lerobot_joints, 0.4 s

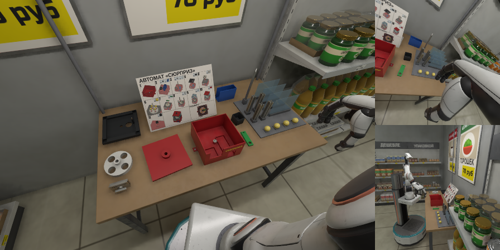R joints 48 -8 113 17 66 -85, 451 -265 276, -1 0 -100, 100 7 -1, 99, tips 22 6 177, 34 125 178, 9 127 178, -14 57 94, -30 55 85. Torso joints 428. Base. Camera 16 170 722, 63 12 -77, 19 -98 0
{"j1.pos": 48.5, "j2.pos": -8.5, "j3.pos": 113.4, "j4.pos": 16.7, "j5.pos": 65.7, "j6.pos": -85.2, "grip.pos": 72, "thumb_x.pos": 21.6, "thumb_y.pos": 6.4, "thumb_z.pos": 176.5, "index_x.pos": 33.5, "index_y.pos": 125.2, "index_z.pos": 178.1, "middle_x.pos": 8.7, "middle_y.pos": 127.5, "middle_z.pos": 177.9, "ring_x.pos": -14.1, "ring_y.pos": 56.8, "ring_z.pos": 94.2, "little_x.pos": -30.2, "little_y.pos": 55.2, "little_z.pos": 84.6, "t1.pos": 428.2, "forward.pos": 0.0, "left.pos": 0.0, "turn_left.pos": 0.0}

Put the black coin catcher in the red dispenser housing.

{"j1.pos": 43.2, "j2.pos": -6.3, "j3.pos": 114.1, "j4.pos": 19.4, "j5.pos": 62.6, "j6.pos": -86.6, "grip.pos": 46, "thumb_x.pos": 21.6, "thumb_y.pos": 24.6, "thumb_z.pos": 176.6, "index_x.pos": 33.6, "index_y.pos": 104.7, "index_z.pos": 178.1, "middle_x.pos": 8.7, "middle_y.pos": 107.6, "middle_z.pos": 177.9, "ring_x.pos": -13.7, "ring_y.pos": 56.8, "ring_z.pos": 94.3, "little_x.pos": -29.9, "little_y.pos": 55.2, "little_z.pos": 84.4, "t1.pos": 428.2, "forward.pos": 0.0, "left.pos": 0.0, "turn_left.pos": 0.0}
